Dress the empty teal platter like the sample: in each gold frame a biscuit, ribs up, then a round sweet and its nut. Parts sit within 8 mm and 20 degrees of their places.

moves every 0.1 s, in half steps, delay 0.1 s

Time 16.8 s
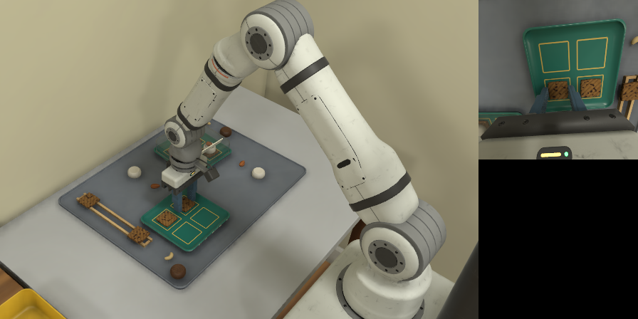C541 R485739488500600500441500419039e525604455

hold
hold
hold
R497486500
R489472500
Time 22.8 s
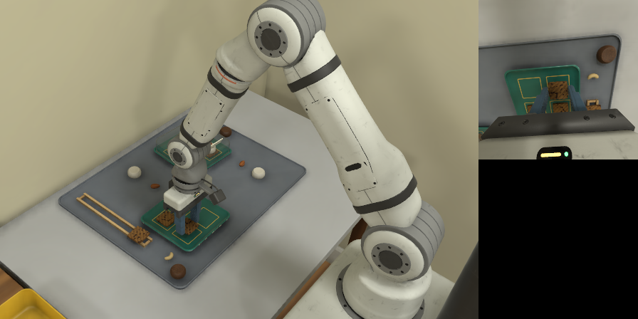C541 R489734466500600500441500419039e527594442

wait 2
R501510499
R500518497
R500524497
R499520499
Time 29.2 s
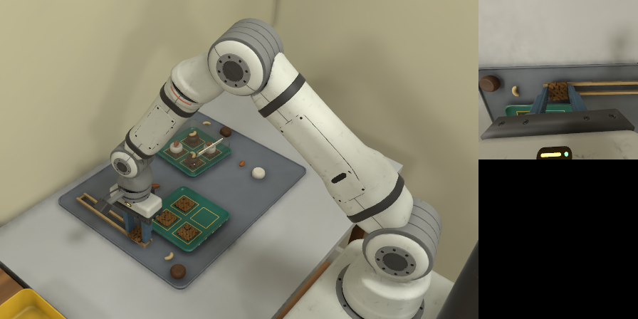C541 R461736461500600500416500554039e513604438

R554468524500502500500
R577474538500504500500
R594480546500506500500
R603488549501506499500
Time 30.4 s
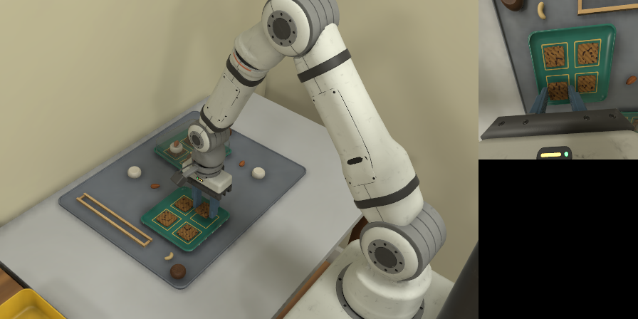C541 R498734479500600500419500559039e532594450

hold
hold
hold
R500510500
R499520499
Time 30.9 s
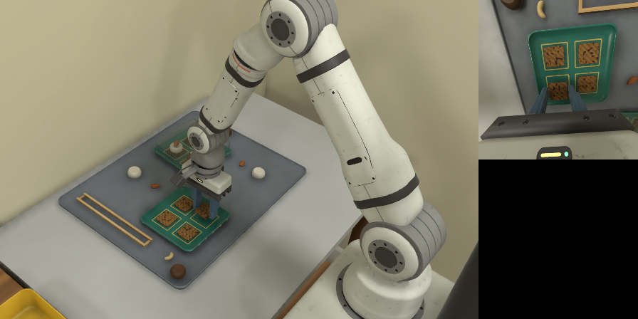C541 R498734479500600500419500559039e532595450

R500524500
R500520500
R500514500
R500508500500500500510
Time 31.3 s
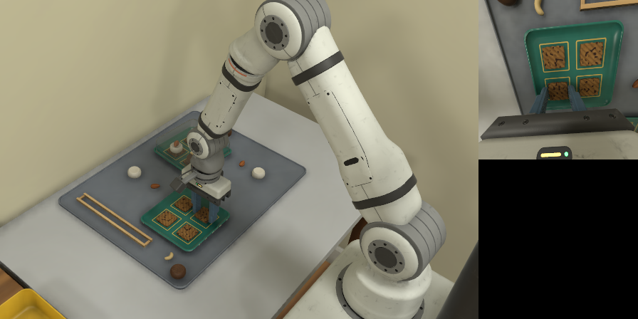C541 R498739479500600500419500559039e530597452

R500502500500500500509
hold
R500500500
hold
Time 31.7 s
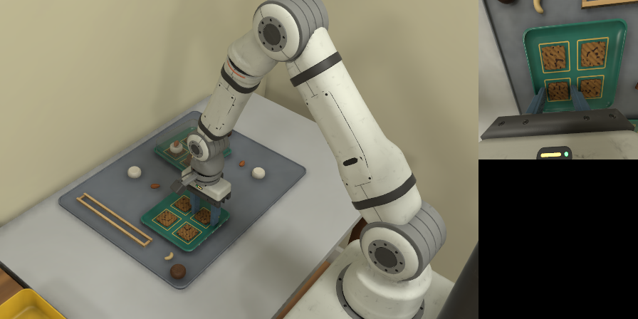C541 R498739479500600500419500559048e529598452

hold
R500486497
R497472492
R491460466500502500500
R483462439500506500500
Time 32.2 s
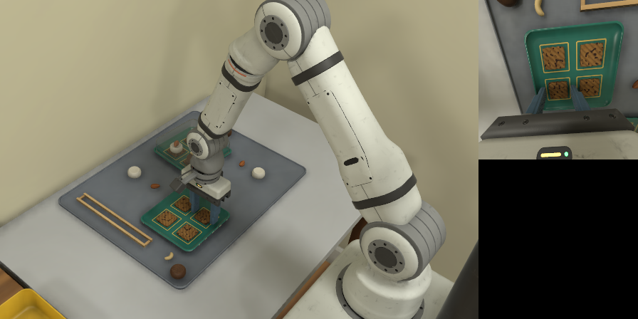C541 R497736478500600500420500559048e531594449

R476466413500510500500
R471472397500514500500
R471478389500516500500
R468482389500516500500
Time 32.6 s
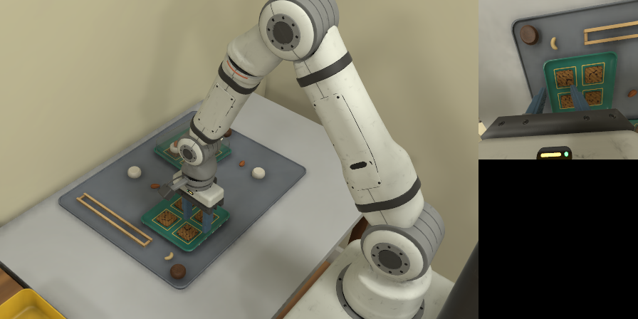C541 R492729460500600501424500565048e530589435

R470490396499512501500
R474498409497510500500
R483508437
R489516465500504500500
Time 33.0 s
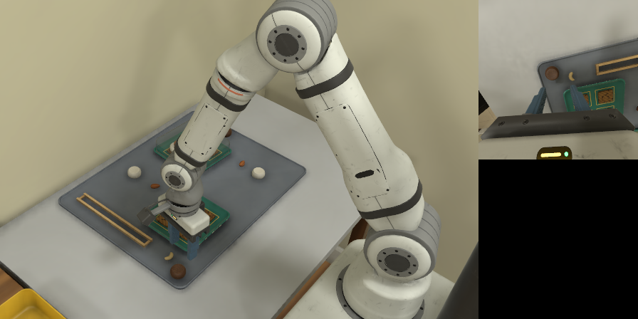C541 R487728440500600500430500572048e528587425

R496516487
R499510496
hold
hold
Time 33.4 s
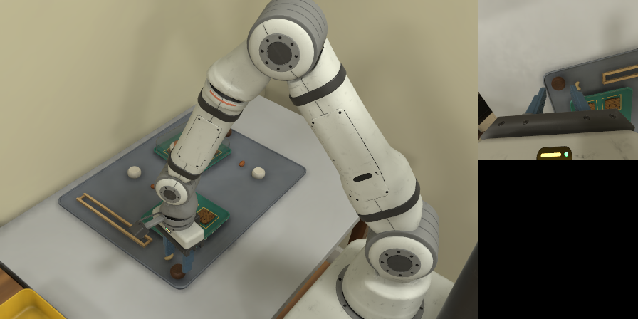C541 R486730437500600501431500572048e525589424

R500500500
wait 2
R500518500
R499534501
R499542501
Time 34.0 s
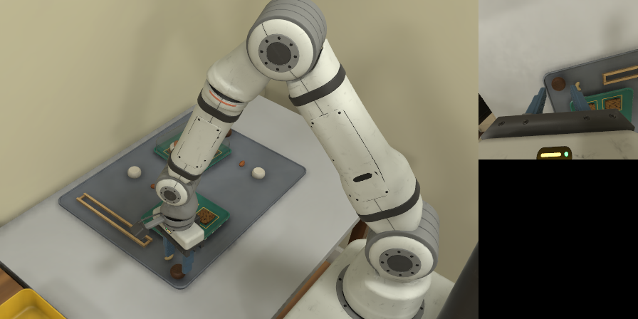C541 R486733437500600500431500572048e523591425

R499536501
R503524500
R500514500
hold
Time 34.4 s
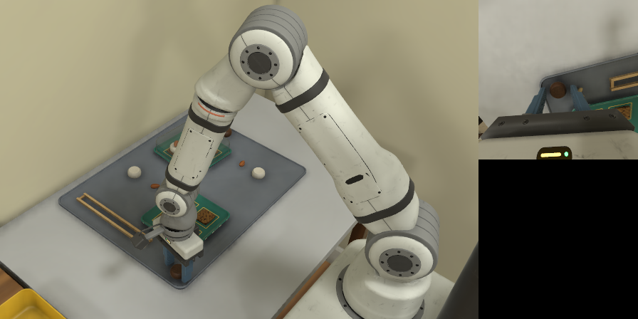C541 R486739437500600500431500572048e519595427

hold
hold
R503498500500500500482
hold
R500500500
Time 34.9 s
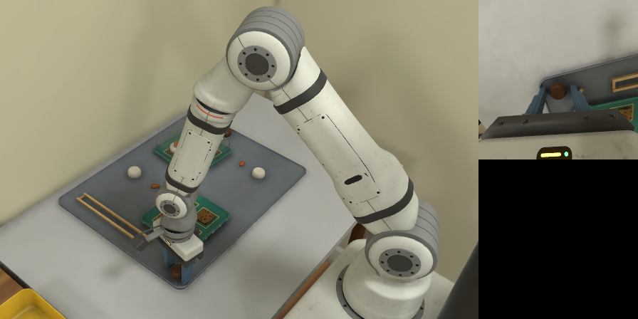C541 R486739437500600500431500572048e519595427

hold
hold
hold
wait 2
R500488503
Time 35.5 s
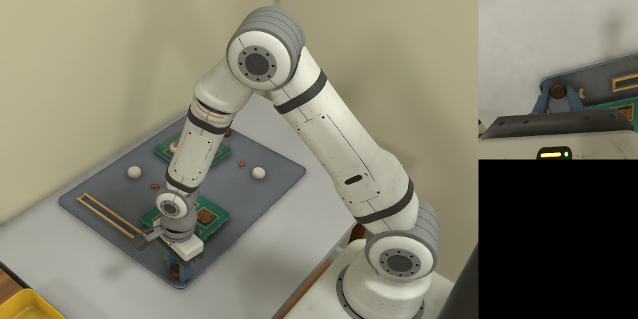C541 R486740437500600500431500572033e519595427

R500474508
R503462528
R507460554
R507462585
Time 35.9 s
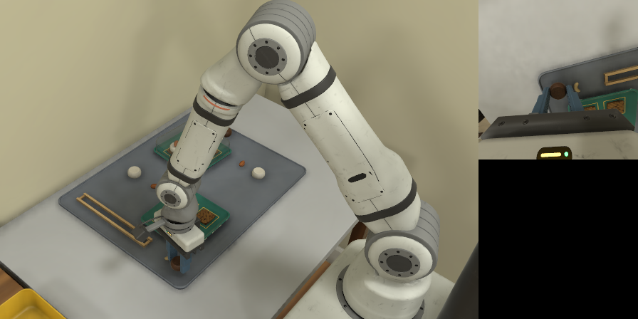C541 R486733442500600500431500572033e524591428

R509470600
R509480600
R509492586
R505506558500500500500
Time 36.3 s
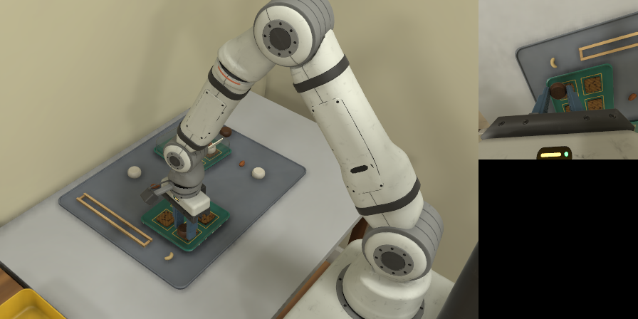C541 R488729462500600500431500572033e529590438

R503516531
R500516511
R500510503
hold
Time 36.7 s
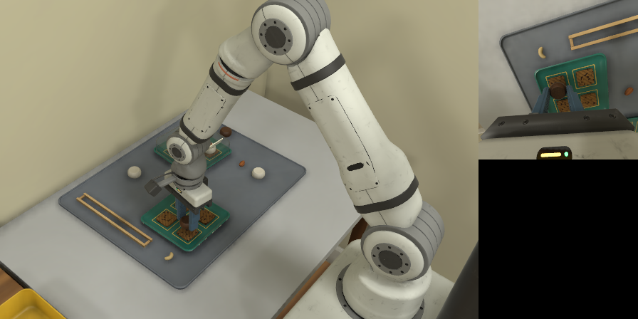C541 R488731466500600500431500572033e528593441

hold
hold
R499510501
R499520501
R499524501
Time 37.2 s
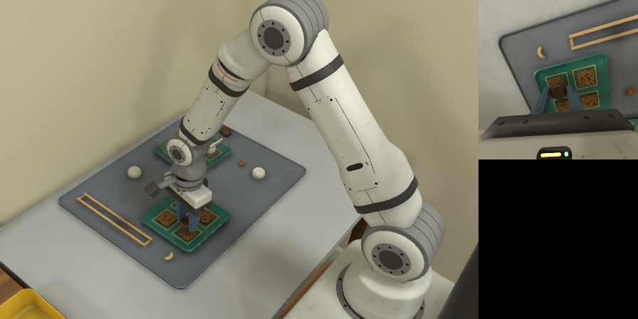C541 R488734466500600500431500572033e527594442

R500520500
R503514500
R500508500500500500510
R500502500
